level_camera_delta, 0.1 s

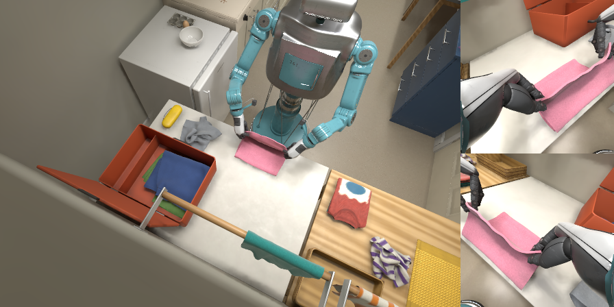R 104 1173 640, 42 90 6, -24 18 -95, 0, tips 16 38 125, 21 50 126, 3 49 124. L 300 1173 544, -22 90 37, 60 -17 78, 0, tips 14 -37 126, 22 -52 126, 6 -50 125. Base. Camera 1278, 1 91 41, 100 -2 0

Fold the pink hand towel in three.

R492517482509500495500t503533484i497478489m501492496 L492517481509499495500t504465484i496523489m499508495
